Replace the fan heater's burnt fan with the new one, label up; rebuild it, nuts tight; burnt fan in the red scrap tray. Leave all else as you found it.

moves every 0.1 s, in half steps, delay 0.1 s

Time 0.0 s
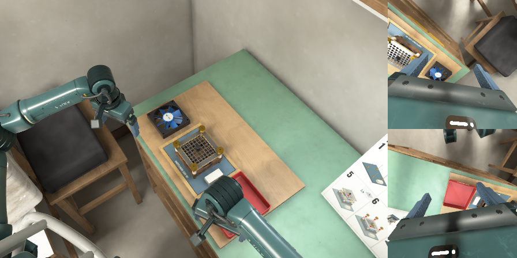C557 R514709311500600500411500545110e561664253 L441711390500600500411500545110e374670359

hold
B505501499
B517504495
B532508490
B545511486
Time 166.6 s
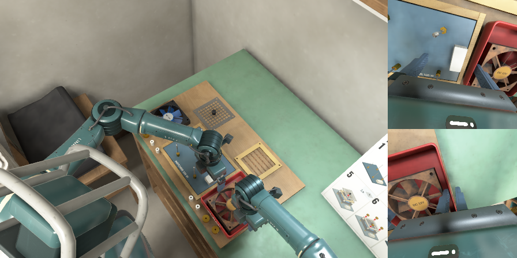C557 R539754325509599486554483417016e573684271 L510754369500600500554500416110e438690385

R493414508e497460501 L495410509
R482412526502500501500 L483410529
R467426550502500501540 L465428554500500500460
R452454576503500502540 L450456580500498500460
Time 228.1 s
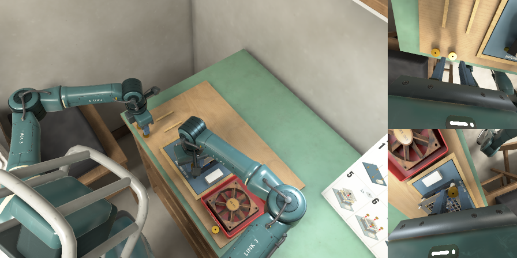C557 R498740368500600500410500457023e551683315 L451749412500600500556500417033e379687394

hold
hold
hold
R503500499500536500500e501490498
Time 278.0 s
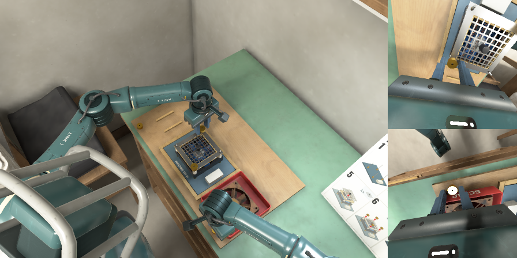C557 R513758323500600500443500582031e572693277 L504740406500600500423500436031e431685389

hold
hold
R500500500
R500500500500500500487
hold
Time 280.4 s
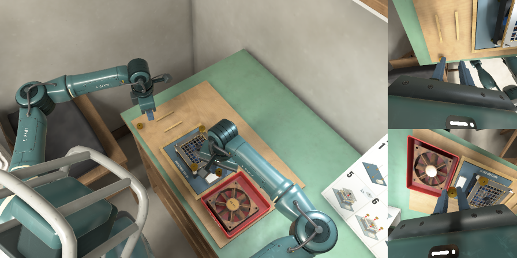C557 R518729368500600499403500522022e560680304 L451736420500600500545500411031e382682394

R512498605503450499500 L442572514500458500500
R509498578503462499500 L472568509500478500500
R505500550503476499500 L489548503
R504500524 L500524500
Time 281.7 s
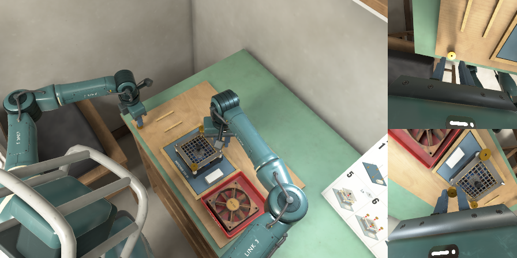C557 R520731383500600500400500494022e551681315 L445748421500600500557500418031e376686393

R499530502500488500500
R499522502500492500500
R500516500
R500514500
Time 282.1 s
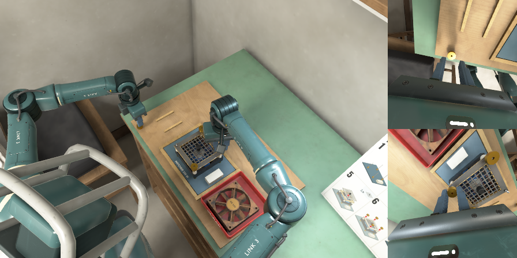C557 R520737383500600500401500488022e551683315 L445749421500600500557500418031e376687393

R500516500
R500514500
R500512500
R500508500
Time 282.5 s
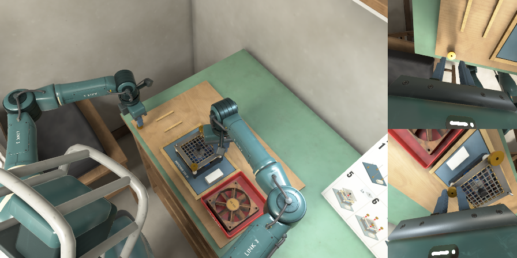C557 R520739383500600500401500488022e551685315 L445749421500600500557500418031e376687393

hold
hold
R500504500498534499500
R500504500498570499500
R500504500500596500500
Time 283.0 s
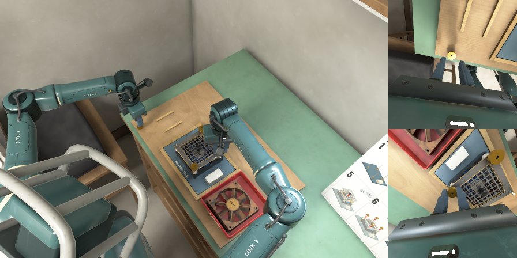C557 R520739383500600500400500504022e551685315 L445749421500600500557500418031e376687393

R500504500500612500500
R500504500498620499500
R500504500498622499500
R500504500498624499500
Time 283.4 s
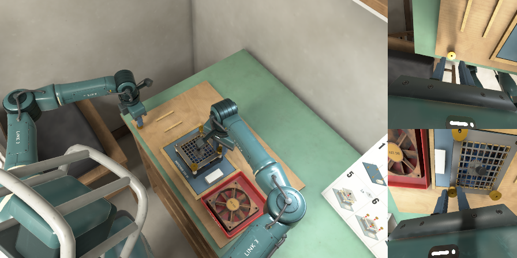C557 R520739383500600500443500582022e551685315 L445749421500600500557500418031e376687393

R500504500498624499500
R500504500498622499500
R500504500498622499500
R500504500498622499500
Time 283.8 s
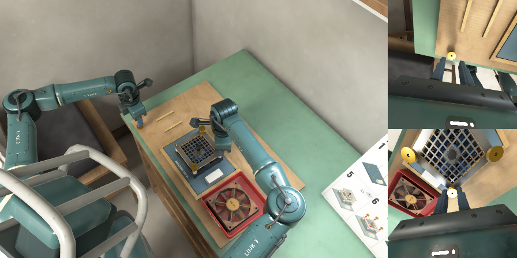C557 R520739383500600500529500596022e551685315 L445749421500600500557500418031e376687393

R500504500498624499500
R500502500498624499500
R500502500498622499500e499494502
R500502500498622499500 Le500500500
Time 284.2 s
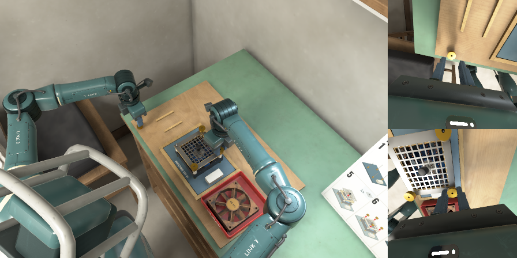C557 R520739383500600500593500536022e551684315 L445749421500600500557500418031e376686393

R500502500499622497500
R500502500499622497500e499496502
R500502500498620499500 Le502500501
R500502500500622500500e500496500
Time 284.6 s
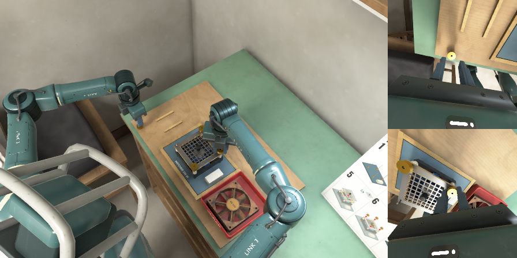C557 R519739383500600500586500450022e551684315 L445748421500600500557500418031e376686393

R500502500498622499500
R500502500498622499500
R500502500498620499500
R500502500498620499500
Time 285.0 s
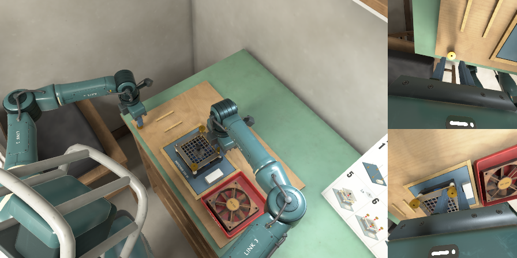C557 R519739383500600500525500403022e551683315 L445749421500600500557500418031e376687393

R500502500498618499500
R500502500498606499500
R500502500498586499510
R500502500498550499507
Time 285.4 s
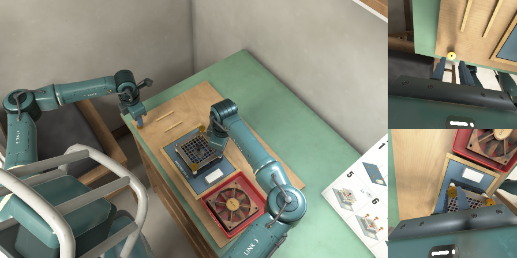C557 R520739383500600500447500415022e551683315 L445749421500600500557500418031e376687393

hold
R500498500500502500500
R500498500500494500500
R500500500500466500500
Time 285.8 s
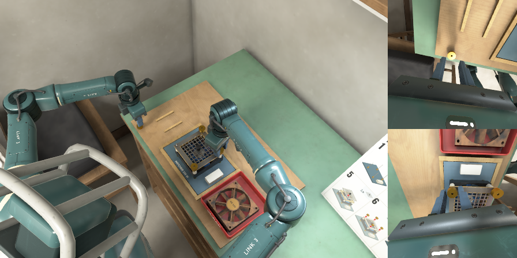C557 R520740383500600500436500424029e551683315 L445749421500600500557500418031e376687393

R500500500500434500500
R500500500502406501500
R500500500502388501500
R502500501500380500500
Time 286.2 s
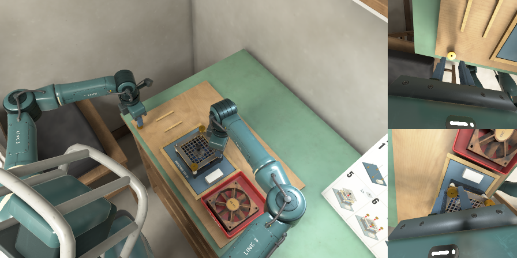C557 R519740383500600500484500401029e551683315 L445749421500600500557500418031e376687393

R500500500500378500500
R500500500499378502500
R500502500499378502500
R500500500502378501500
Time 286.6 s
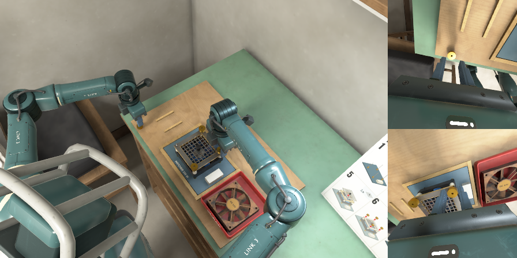C557 R520740383500600499575499434029e551684316 L445749421500600500557500418031e376687393

R500500500502380501500e502492497
R500500500502380501500
R500500500500378500500
R500500500500378500500
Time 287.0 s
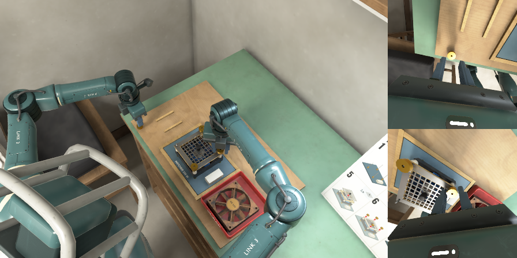C557 R519740383500600500600500506029e551684315 L445749421500600500557500418031e376687393

R500500500502378501500
R500500500501378503500
R500500500499380502500
R500500500500378500500
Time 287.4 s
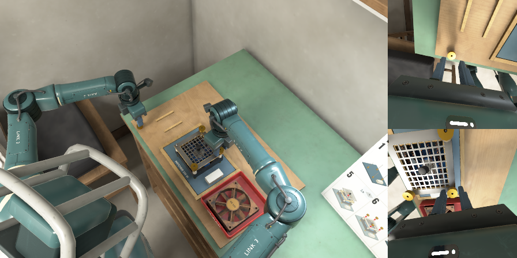C557 R520740383500600500557500582029e551684315 L445749421500600500557500418031e376687393

R500500500502378501500
R500500500502378501500
R500500500500380500500
R500500500500380500500
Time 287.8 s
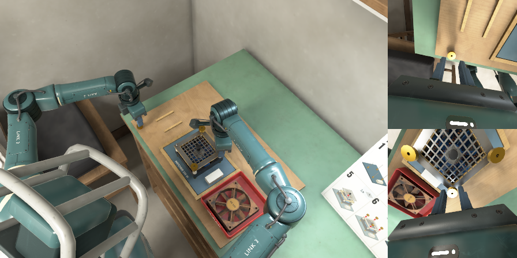C557 R520740383500600500471500596029e551685315 L445749421500600500557500418031e376687393

R500500500499378502500
R500500500499378502500
R500500500502382501500
R500500500502396501500
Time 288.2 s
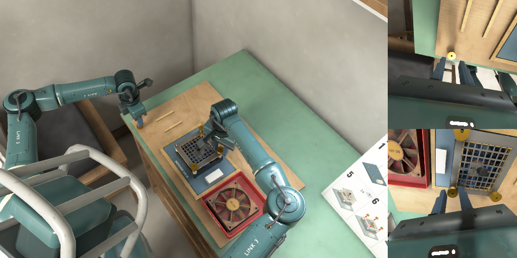C557 R519740383500600500404500527029e551685315 L445749421500600500557500418031e376687393

R500500500500416500489
R500500500500450500500
R500500500500482500500
hold
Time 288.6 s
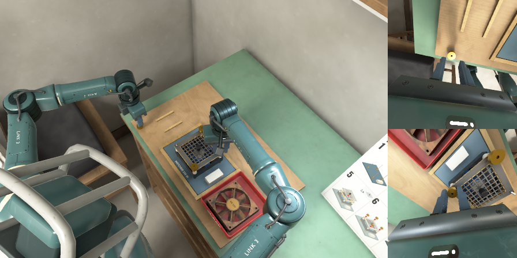C557 R520740383500600500401500488022e551686315 L445749421500600500557500418031e376687393

hold
hold
R500500500500534500500
R500500500500570500500
R500500500498596499500
